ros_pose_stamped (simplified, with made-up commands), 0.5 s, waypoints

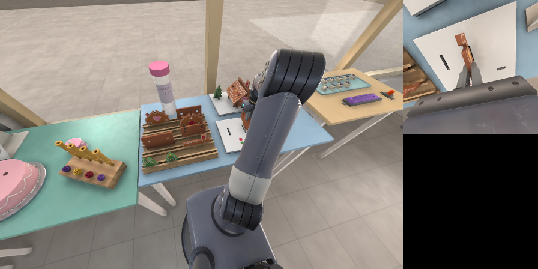R 466 -249 113, 0 1 -100, -5 -100 -1, 8. Base. Head -14 53. Camera 13 135 668, 58 -14 -80, -24 -97 0
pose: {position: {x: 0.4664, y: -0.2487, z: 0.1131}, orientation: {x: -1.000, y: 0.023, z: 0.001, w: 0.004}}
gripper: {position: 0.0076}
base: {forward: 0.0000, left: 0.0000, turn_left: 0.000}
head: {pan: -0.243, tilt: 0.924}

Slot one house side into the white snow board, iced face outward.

pose: {position: {x: 0.4665, y: -0.2496, z: 0.1035}, orientation: {x: -1.000, y: 0.023, z: 0.001, w: 0.003}}
gripper: {position: 0.0049}
base: {forward: 0.0000, left: 0.0001, turn_left: 0.000}
